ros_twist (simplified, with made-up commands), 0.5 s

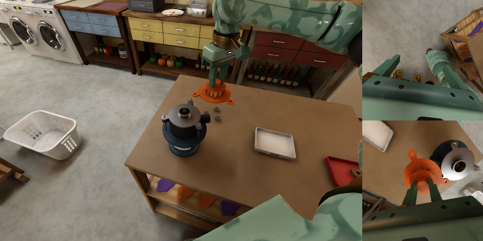R 484 -311 272, 1 0 -100, -17 99 0, 28. L 404 401 358, 0 0 -100, 0 -100 0, 110. Base. Head -23 48. Camera 121 -31 573, 61 -26 -74, -39 -92 0

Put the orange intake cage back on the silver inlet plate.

right_twist: {linear: {x: -0.032, y: 0.207, z: 0.010}, angular: {x: 0.00, y: 0.00, z: 0.00}}
right_gripper: {position: 0.000}
left_twist: {linear: {x: 0.000, y: 0.000, z: 0.000}, angular: {x: 0.00, y: 0.00, z: 0.00}}
left_gripper: {position: 0.110}
cmd_vel: {linear: {x: 0.000, y: 0.000}, angular: {z: 0.000}}
head: {pan: 0.00, tilt: 0.00}
